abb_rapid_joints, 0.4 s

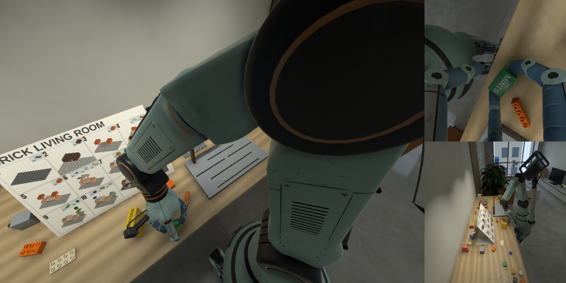R joints -32 4 130 13 57 33, 186 195 1015, -37 6 -93, 91 -15 -38, 42, tips 0 -28 146, 27 15 146, -26 14 146. Torso joints 281. Base. Head -36 49. Camera 36 164 1529, 53 -39 -75, -59 -80 0
MoveAbsJ [-32.2,3.5,130.3,12.8,57.1,33.2], vmax, fine, tool0;
g_MoveTo 42.4;
Set_thumb [0.0,-27.7,145.6];
Set_index [27.2,14.5,146.0];
Set_middle [-25.7,13.6,145.8];
Set_torso [281.2];
Set_base [0.0,0.0,0.0];
Set_head [-36.5,48.7];

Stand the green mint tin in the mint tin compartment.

MoveAbsJ [-31.0,-4.5,123.5,11.0,71.9,35.5], vmax, fine, tool0;
g_MoveTo 27.6;
Set_thumb [0.0,-27.5,145.6];
Set_index [23.4,13.5,144.7];
Set_middle [-22.4,13.0,144.8];
Set_base [0.2,0.0,0.0];
Set_head [-36.4,48.7];
